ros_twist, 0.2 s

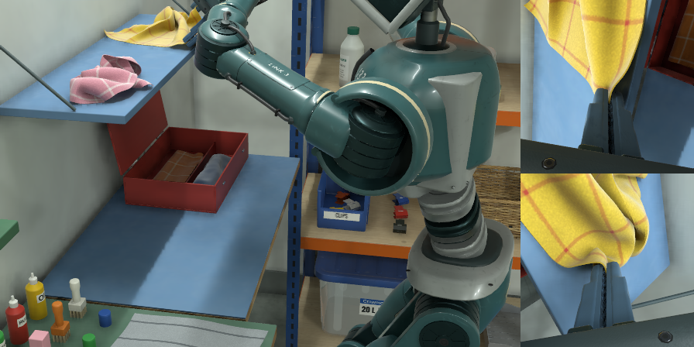R 658 -284 429, 67 16 -72, 70 17 69, 2. L 562 -93 402, 74 12 -67, -65 -13 -75, 2. Base. Camera -255 1215 799, 40 -81 -42, -90 -44 0

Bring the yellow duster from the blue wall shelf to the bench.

right_twist: {linear: {x: 0.000, y: 0.000, z: 0.000}, angular: {x: -0.03, y: -0.01, z: 0.00}}
right_gripper: {position: 0.000}
left_twist: {linear: {x: 0.000, y: 0.000, z: 0.000}, angular: {x: 0.00, y: 0.00, z: 0.00}}
left_gripper: {position: 0.000}
cmd_vel: {linear: {x: -0.110, y: -0.065}, angular: {z: 0.45}}
